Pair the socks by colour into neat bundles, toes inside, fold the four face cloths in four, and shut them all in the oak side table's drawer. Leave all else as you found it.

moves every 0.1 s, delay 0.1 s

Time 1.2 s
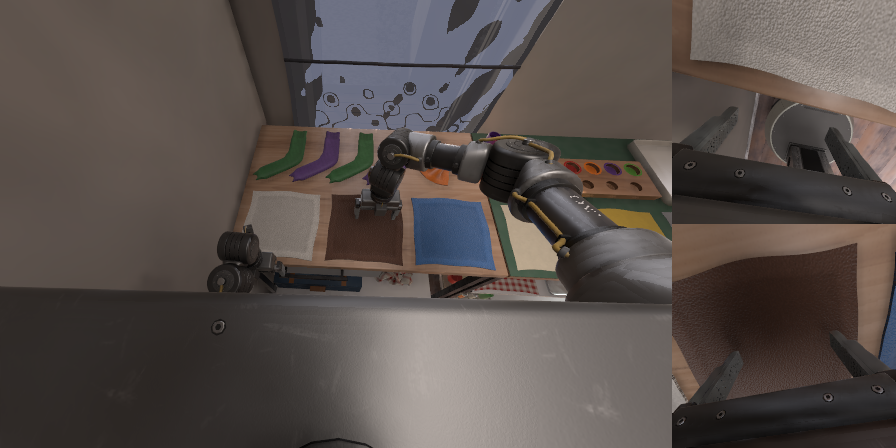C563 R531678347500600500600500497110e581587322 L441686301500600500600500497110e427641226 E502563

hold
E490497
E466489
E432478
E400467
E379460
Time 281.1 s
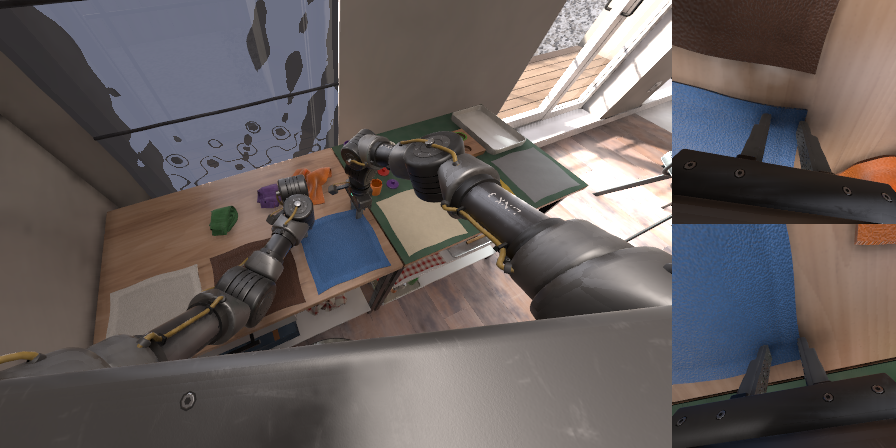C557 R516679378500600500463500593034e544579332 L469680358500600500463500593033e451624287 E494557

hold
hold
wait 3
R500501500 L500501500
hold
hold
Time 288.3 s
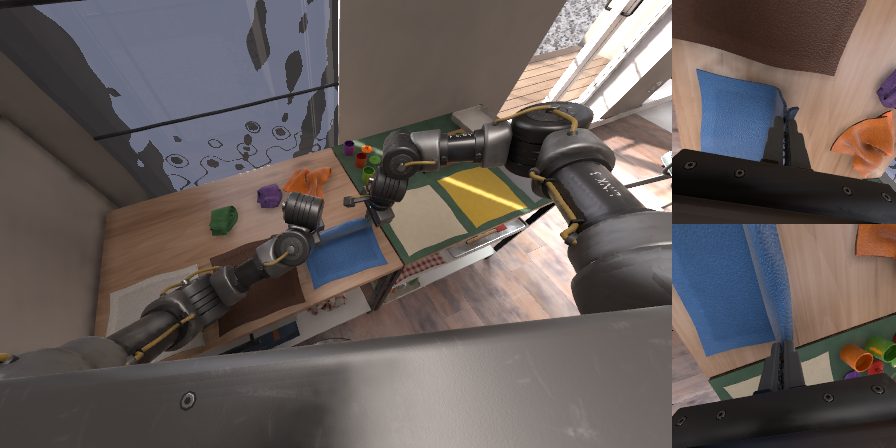C557 R524657356492597522464476590003e586566334 L477658337492597522465476591004e425628284 E494557

R503500490503500501500 L503500490503500501500
R504501487503500501500 L504501488504499501500
R504502486503500501500 L504502487504499501500
R505503486504501501500 L504503487504500502500
R504504486504501501500 L504503487503500502500
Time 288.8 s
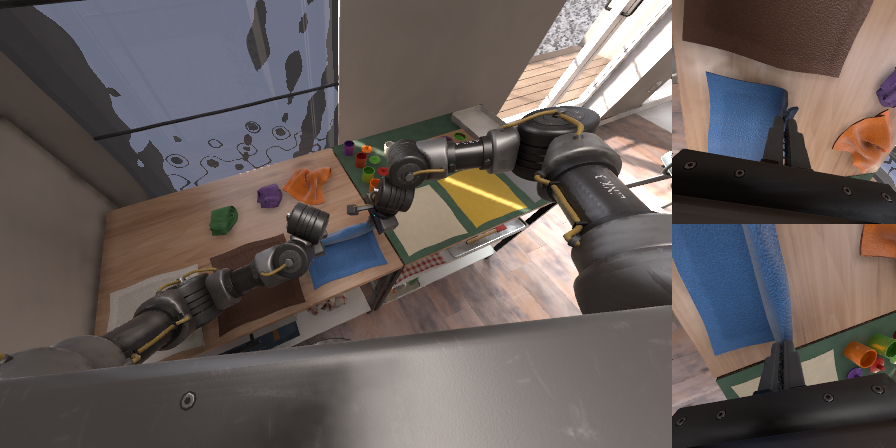C557 R526658350490596527465471589003e590568333 L479658332490596528464470589004e421627285 E494557

R504504487504500501500 L505503487504500501500
R504504488504500501500 L505503488504500501500
R505505488504500501500 L504504488504500501500
R505506487503500501500 L504505488503500501500
R504506488503500501500 L503507488502500501500
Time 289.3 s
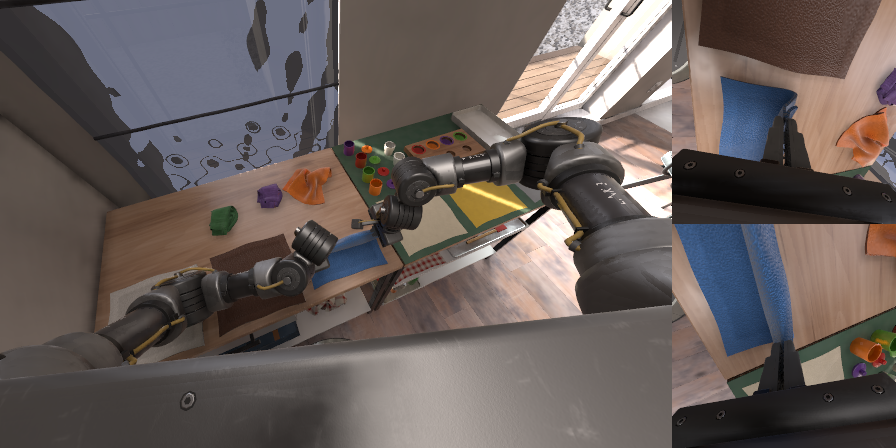C557 R528660344489593534466464587003e593572330 L481660326488593535465463586004e418626286 E494557

R504508489503500501500e503506497 L503508489502500501500
R504510489503500501500e503508496 L503510490503500501500
R504511490 L503512491503500501500
R504512490502500500500 L503512491502500501500
R503513491503500501500 L503512491502500501500
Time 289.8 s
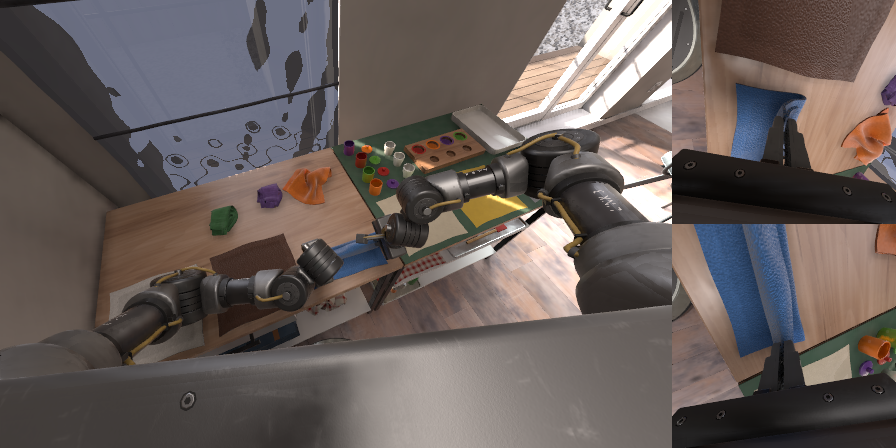C557 R530665338487592538466460585003e595577328 L483665321486591539466459585004e418625286 E494557

R503513492 L503512492
R503513492 L503513493
R503513494 L503514493
R502514494 L502514494
R502513495 L501512495
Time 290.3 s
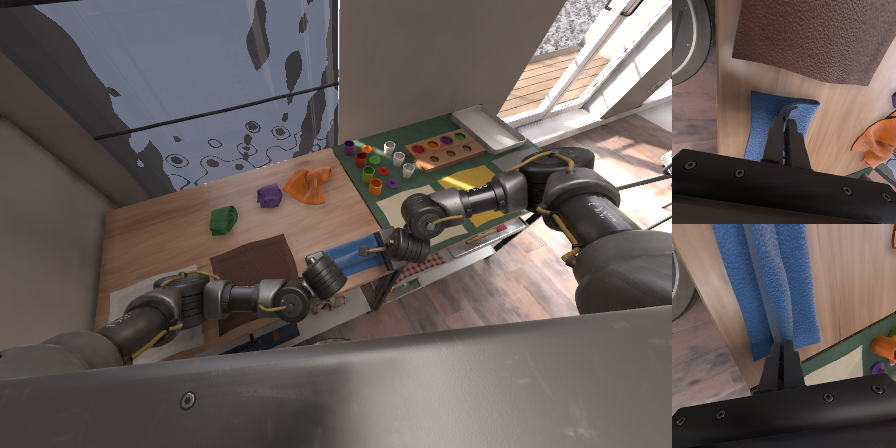C557 R531672334486591540467458584003e598583325 L484672317486590540466457584004e418627284 E494557

R501511496 L501511496
R501508497 L501508497
R501506498 L500505499
L500502500
hold
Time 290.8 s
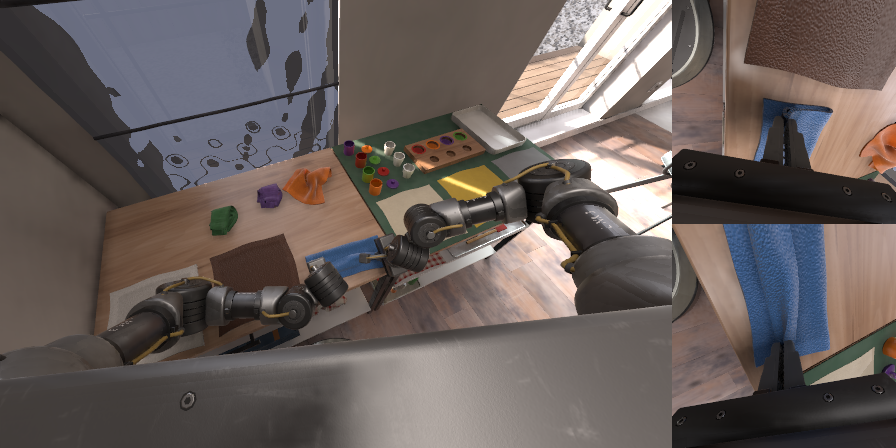C557 R532676333486591540467458584003e599586323 L485676316486590540466457584004e419628283 E494557

hold
R500500500500500500514 L499500500500500501513
R500499501500500500521 L499499501500500501520
R499498502 L499498502
R499496502500500500511 L499496502499500500519
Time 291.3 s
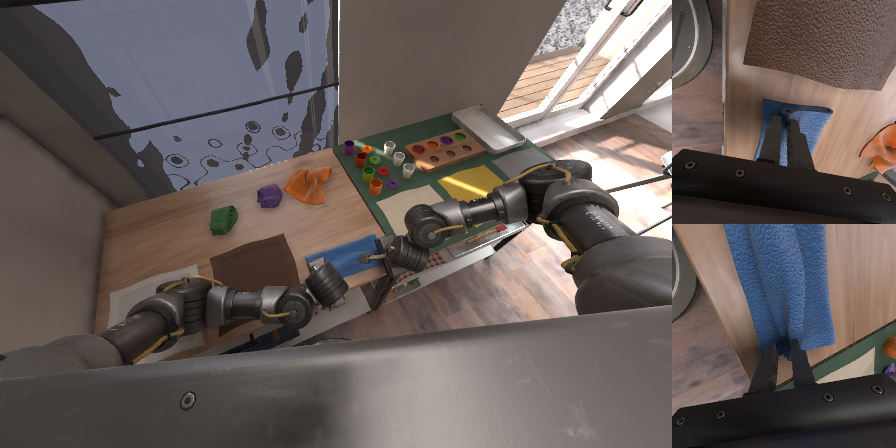C557 R532676333486591540467458584024e599586323 L484676316485590540467457584023e419628283 E494557

R498495502 L499495502
R499494501 L499494501
R499494501 L500494501
R499494501 L500494501
R499494502 L500494501
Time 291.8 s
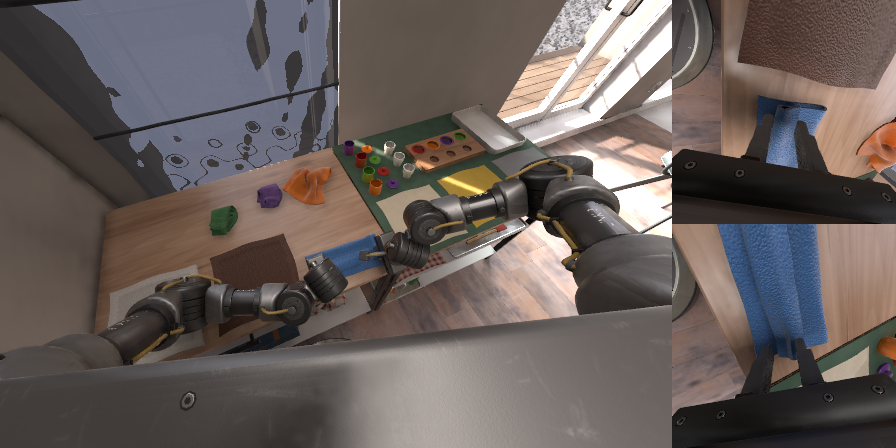C557 R531673334486591540467458584028e599584324 L484673316485591539467458584028e419627284 E494557

R499494501 L499494501
R499494501 L499494501
R499494501500499501503 L499494501500500500503
R500493501 L499494501
R500493501500500500500 L500493501
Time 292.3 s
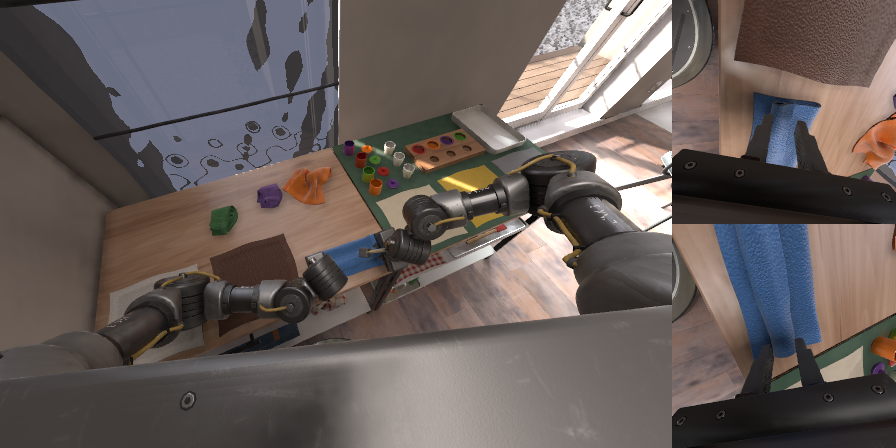C557 R531670334485591540466458584031e599582325 L484670317485591539467458584031e418626285 E494557

R500494501 L500494501
R499495500e496493504 L500495501
L499497500
R500498500 L500497500
hold
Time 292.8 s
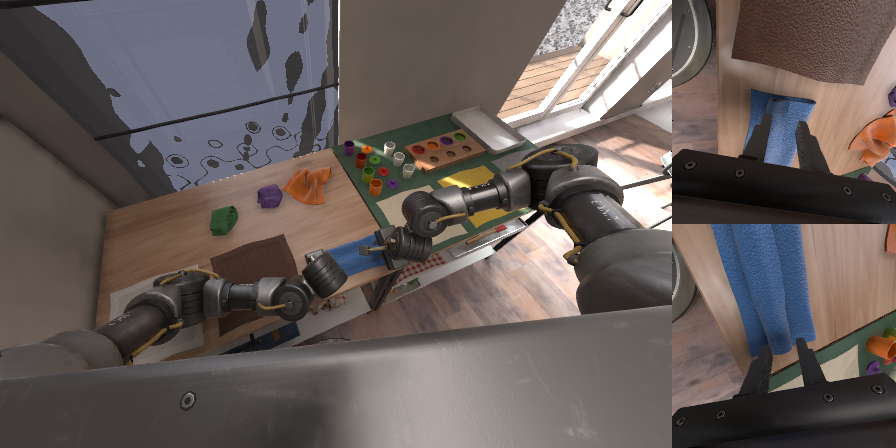C557 R531668335485591540466458584031e598580326 L484668317485591539467458584031e418626286 E494557

R500499500
hold
hold
hold
R499500502498500500497 L500500502499500500497
R497500505496500499493 L500500504497500499493
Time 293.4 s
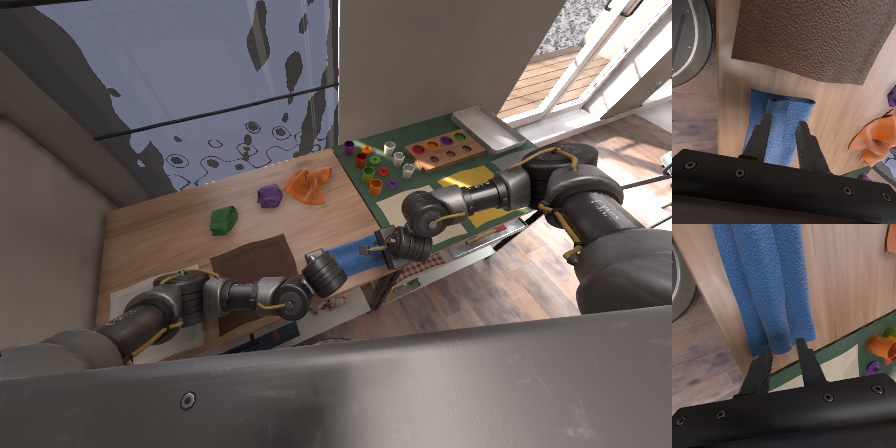C557 R531668335486591540466458584031e598580326 L484668317485591539467458584031e418626286 E494557

R494500508494500498500 L501501508494500498500
R492501511492500497493 L500501511492500497490
R491502513490500496500 L500502512490500496500
R491503514489500495483 L499503513489500496483
R491503513488500495500 L499504512489500496500
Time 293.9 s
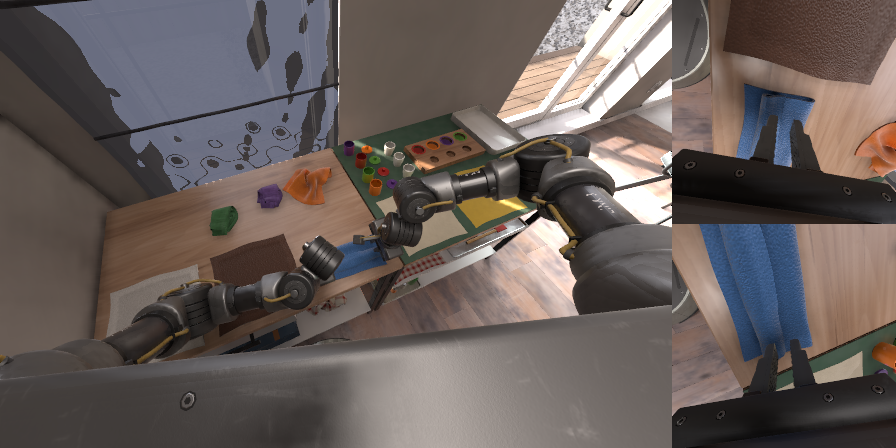C557 R528669340490596527465471589011e590576331 L484668322490596527465471589011e424632277 E494557

R492503511487500495500 L500504511488500495500
R494504508487500495500 L500504509488500495500
R495505507488500496500 L500505507488500496500
R496507505490500496500 L499507505490500496500
R497509504492500497500 L499509503492500497500
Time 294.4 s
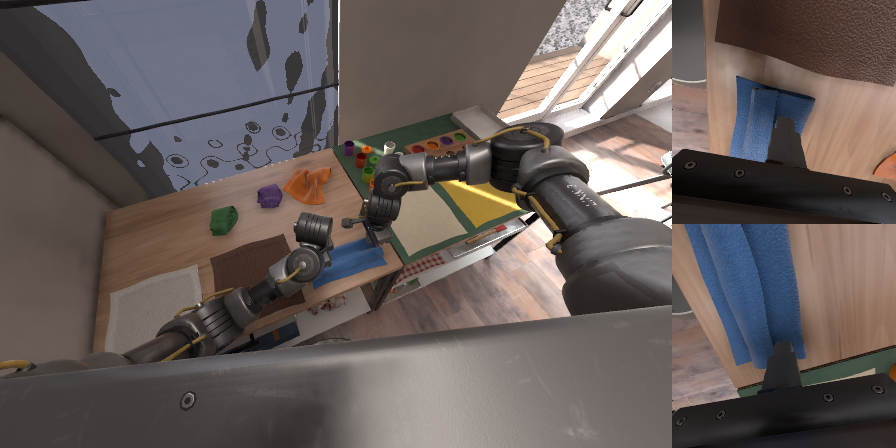C557 R524671345498600505463494593000e579575334 L484671327497600505464494593000e436635272 E494557

R498513503 L499513502
R499516502 L499516502
R500515501500500500500 L499515501500500500500
R500511501 L500511501
R500506501
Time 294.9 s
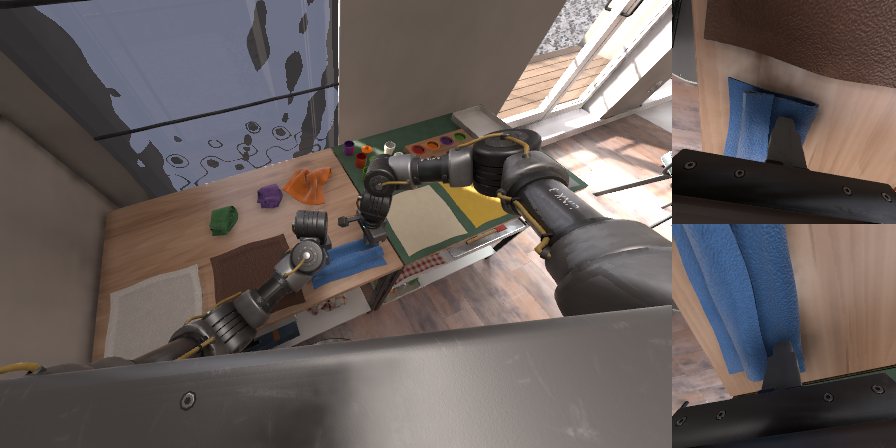C557 R523678346500600500463500593000e575579333 L483678328500600500464500593000e441636269 E494557

L500502500
hold
hold
R501500499 L500499500
R501499498 L501499499
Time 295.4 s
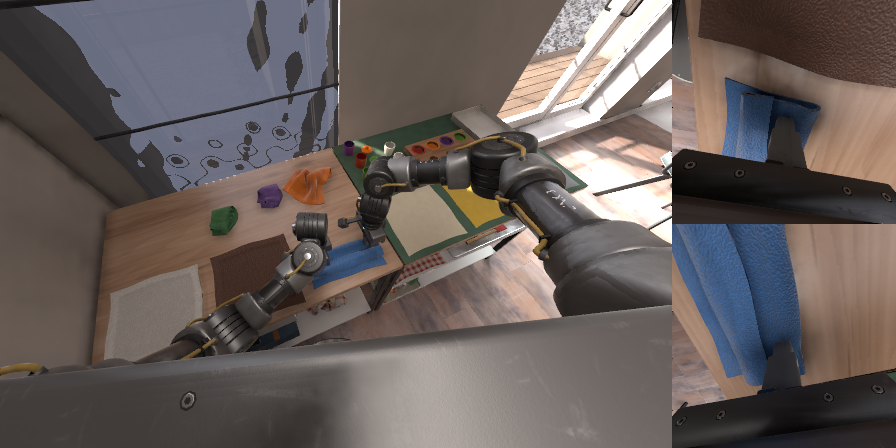C557 R524678346500600500463500593000e575579333 L483679328500600500464500593000e441636269 E494557

R501499496 L501499497
R502499494 L502499495500499500500
R503500492500501499500 L503499493
R504500491 L504500492
R504500491500500500500 L503500492
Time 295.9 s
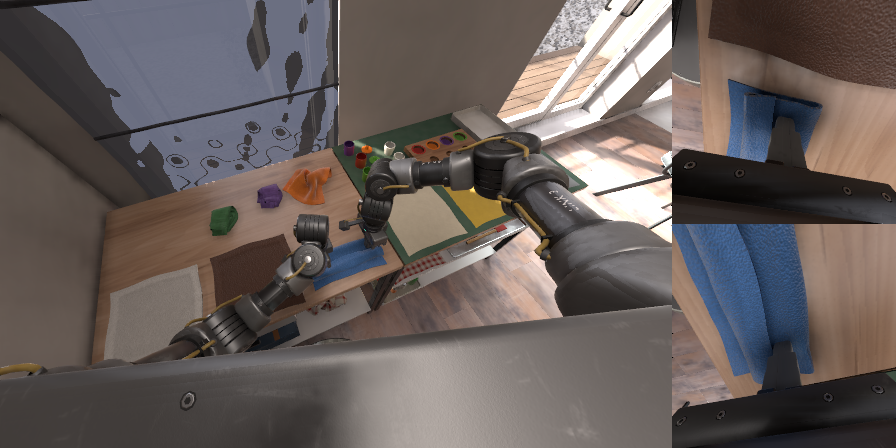C557 R525678343500600500464500593000e576579333 L484678325500600500463500593000e440636268 E494557

R504500491 L503500492
R504500490e505498500 L503500491
R504500490 L503500491
R504499491 L502500492
R503500492 L503500493
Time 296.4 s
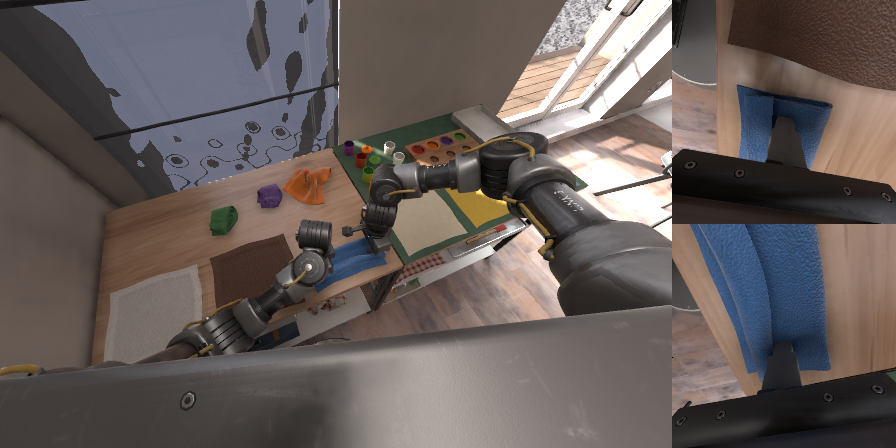C557 R527678338500600500464500593000e580579332 L486678321500600500463500593000e438637267 E494557

R502500493 L503500495
R502500495 L502500496
hold
hold
hold
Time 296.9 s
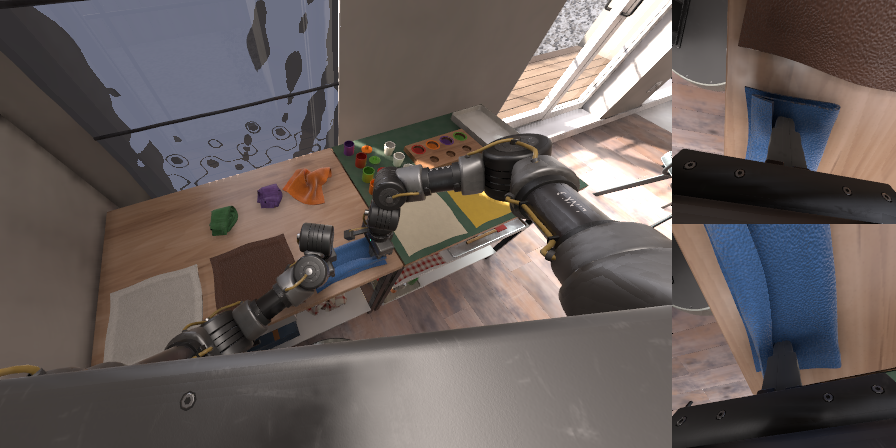C557 R528678336500600500464500593000e581579332 L487678320500600500463500593000e438637266 E494557

R500500498 L500500499
R501500497 L501500497
R502500495 L502500495
R503500493 L503500493
R503500491 L503500491e496500500
R504500489 L504500490
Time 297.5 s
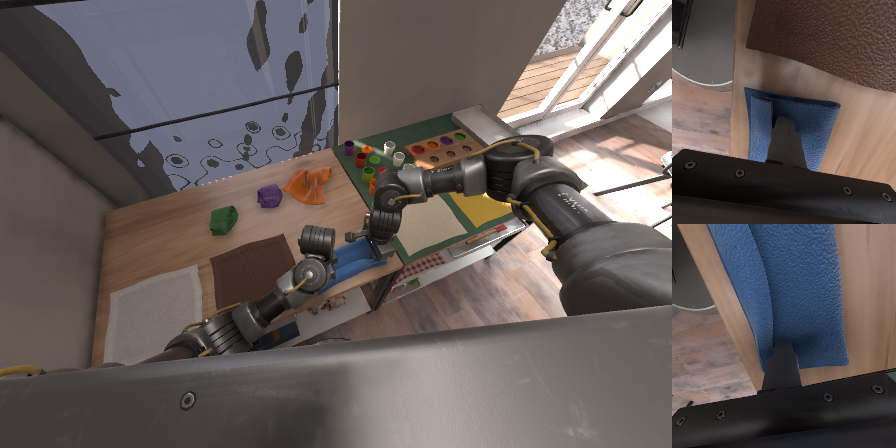C557 R529678333500600500464500593000e582580331 L488678317500600500463500593000e437637266 E494557

R504500489 L504500490
R505500489 L504500490
R505500489 L504500489500500499500
R505500489 L504500489
R504500489 L504500489
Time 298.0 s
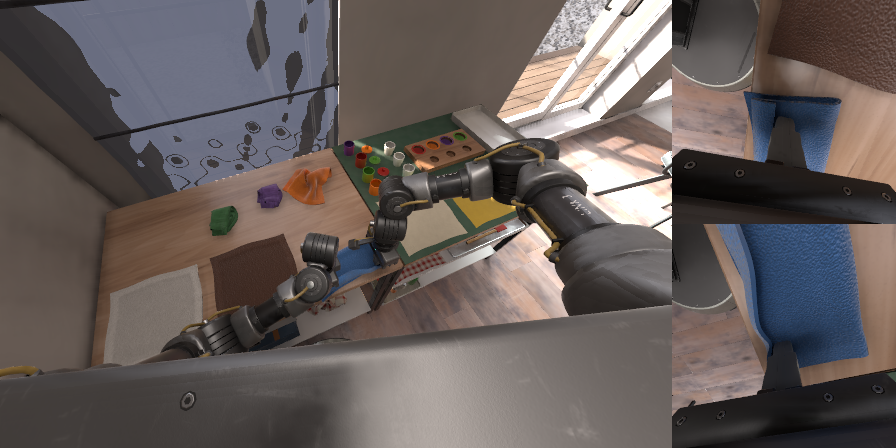C557 R531678327500600500464500593000e585581330 L490678311500600500463500593000e436638264 E494557

R504500488 L504499490
R504500488 L504500490
R505500489 L504500490
R504500490 L504500491
R503500492 L503500492
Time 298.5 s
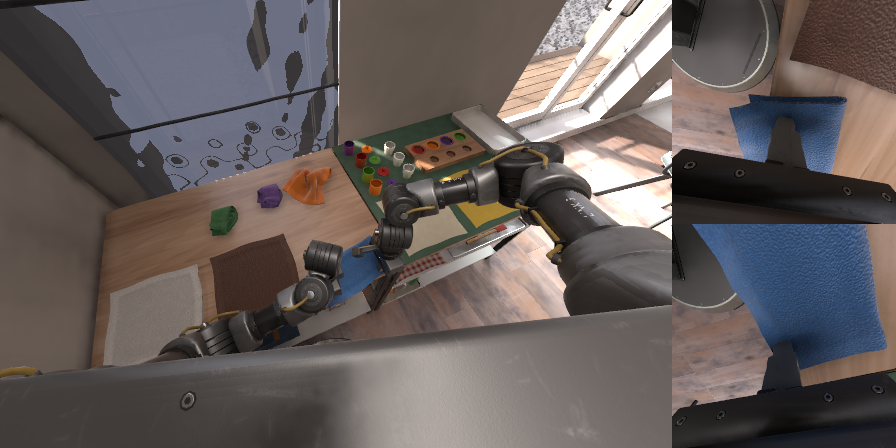C557 R533678322500600500464500593000e587582329 L492678306500600500463500593000e435639263 E494557

R502500494 L502500494
R502500496 L501500496
L501500498
hold
hold
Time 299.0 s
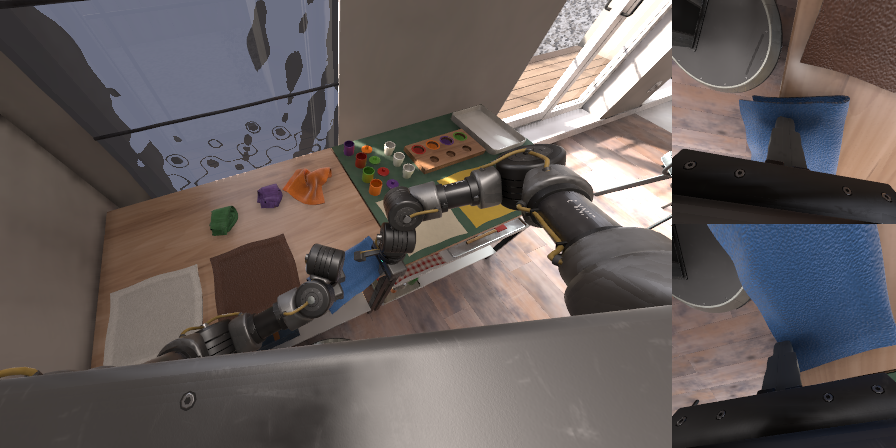C557 R534678320500600500464500593000e588582329 L492678305500600500463500593000e434639263 E494557

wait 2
R499498500 L499500501500501500500
R500495500 L499500502
R500493500 L498501504
R500491501 L498500506500500501500
R499489501 L497500507
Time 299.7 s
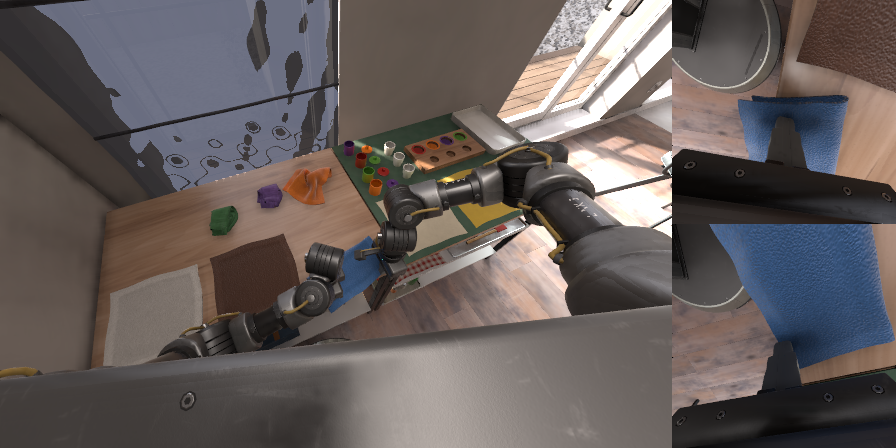C557 R534676320500600500464500593000e588581329 L492678306500600500464500593000e435639263 E494557

R499488502 L497500509
R499488503 L497500509
R498488503 L497500509
R497488503 L497500509
R497488504500500500515e495488505 L497500509
